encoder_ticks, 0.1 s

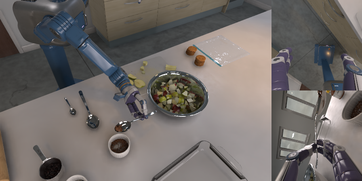R joints 130 29 81 -148 -50 -58, 738 -588 112, 69 -72 -13, -34 -16 -93, 0, tips 0 -7 144, 12 6 146, -12 6 146. L joints 161 0 73 0 -88 90, 547 224 262, 0 0 -100, 0 -100 0, 126, tips 0 75 145, 12 -74 147, -12 -74 147. Torso joints 648. Camera 793 -1002 736, -14 65 -75, 97 23 1
3524,2378,2970,359,1474,1383,0,0,-7,144,12,6,146,-12,6,146,3882,2048,2876,2048,1052,3072,126,0,75,145,12,-74,147,-12,-74,147,648

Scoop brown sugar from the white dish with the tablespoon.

3565,2345,2983,396,1493,1365,0,0,21,126,12,-20,130,-12,-20,131,3882,2048,2876,2048,1052,3072,126,0,75,145,12,-74,147,-12,-74,147,648
